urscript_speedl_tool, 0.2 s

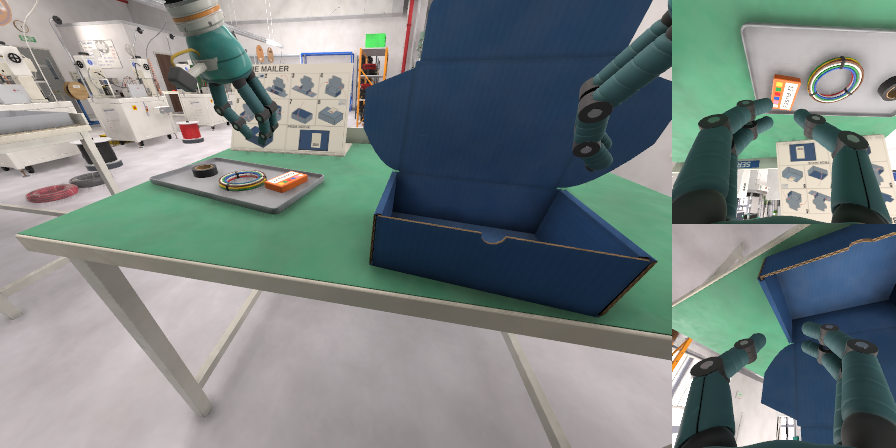R 261 46 191, 27 91 32, -83 5 56, 40, tips 0 -29 145, 12 28 146, -12 28 146. L -146 74 433, 16 92 37, -90 -2 43, 22, tips 0 20 145, 12 -20 146, -12 -19 147. Base. Head 25 32. Camera 208, 0 53 85, 100 0 0

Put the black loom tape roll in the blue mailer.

speedl(in_tool([0.000, 0.000, 0.000, 0.00, 0.00, 0.00]), a=5) # right
rq_move(175) # right
set_thumb([0.000, 0.000, 0.000]) # right
set_index([0.000, 0.000, 0.000]) # right
set_middle([0.000, 0.000, 0.000]) # right
speedl(in_tool([0.000, 0.244, 0.035, -0.02, 0.04, -0.11]), a=5) # left
rq_move(207) # left
set_thumb([0.000, 0.000, 0.000]) # left
set_index([0.000, 0.000, 0.000]) # left
set_middle([0.000, 0.000, 0.000]) # left
set_base([0.000, 0.000, 0.00])
set_head([0.00, 0.00])
